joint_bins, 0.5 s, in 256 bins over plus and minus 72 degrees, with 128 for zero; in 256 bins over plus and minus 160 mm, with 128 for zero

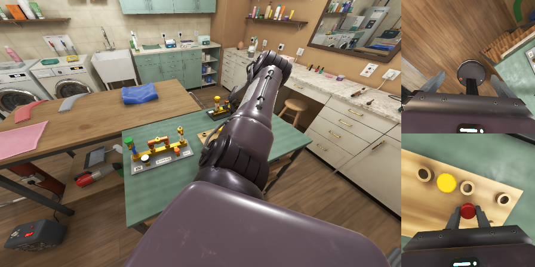R joints 27 111 -92 70 -31 36 -88, 101 -757 21, 0 1 -100, -39 -92 -1, 35. L joints 144 20 -123 96 -75 49 158, 470 100 334, 0 0 -100, 0 -100 0, 110. Torso joints 740. Base. Head -70 44. Camera 81 -81 615, 24 -68 -69, -94 -34 0

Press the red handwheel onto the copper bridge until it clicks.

125 142 142 140 115 129 124 0 128 128 128 128 128 128 128 255 127 128 128 128 128 128
